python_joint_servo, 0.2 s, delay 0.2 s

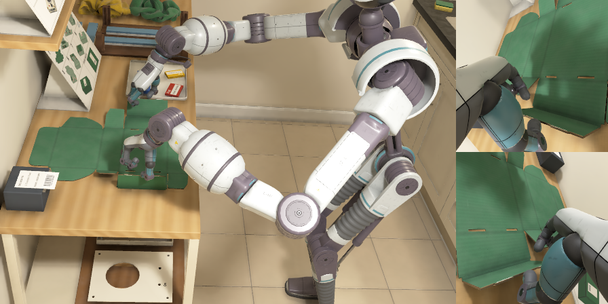R joints 73 44 -54 97 55 -66 -8, 793 -210 70, 13 -22 -97, 69 72 -7, 24, tips 26 28 133, 25 90 135, 8 54 93. L joints 65 38 -41 96 50 -74 -14, 791 207 70, 11 22 -97, -69 72 9, 24, tips 26 -27 133, 25 -90 135, 8 -54 93. Torso joints 497. Base. Camera 722 1582 1246, -12 -78 -61, -99 7 11
right.servo_j([1.277, 0.775, -0.947, 1.687, 0.960, -1.147, -0.141])
right.gripper.move(0.024)
right.move_thumb(0.026, 0.028, 0.133)
right.move_index(0.025, 0.090, 0.135)
right.move_middle(0.008, 0.054, 0.093)
left.servo_j([1.137, 0.667, -0.710, 1.682, 0.870, -1.291, -0.241])
left.gripper.move(0.024)
left.move_thumb(0.026, -0.027, 0.133)
left.move_index(0.025, -0.090, 0.135)
left.move_middle(0.008, -0.054, 0.093)
torso.move(0.497)
base.move(0.000, 0.000, 0.000)

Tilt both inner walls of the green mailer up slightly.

right.servo_j([1.281, 0.783, -0.921, 1.677, 1.043, -1.138, -0.182])
right.gripper.move(0.019)
right.move_thumb(0.024, 0.032, 0.134)
right.move_index(0.025, 0.086, 0.135)
right.move_middle(0.009, 0.054, 0.093)
left.servo_j([1.128, 0.679, -0.681, 1.686, 0.903, -1.271, -0.242])
left.gripper.move(0.026)
left.move_thumb(0.025, -0.026, 0.134)
